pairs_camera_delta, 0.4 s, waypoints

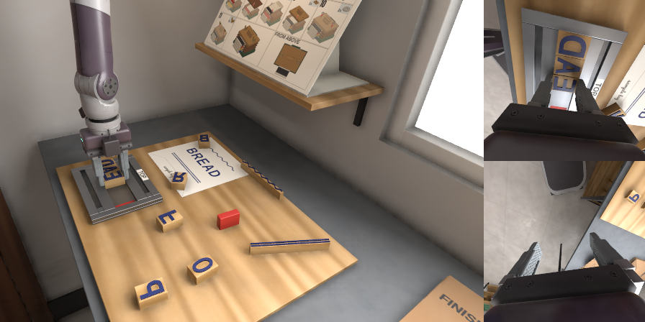R -227 142 174, -7 84 54, 40 -47 78, 94. L -302 34 785, -7 85 53, 83 -25 50, 45. Base. Camera 514, 6 -84 -54

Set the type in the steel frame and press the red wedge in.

R: position x=+0 y=+0 z=+0 rotation rx=+0.0 ry=+0.0 rz=+0.0 | L: position x=-1 y=+0 z=+1 grip=+14 | base forward=+0 left=+0 turn_left=+0.0
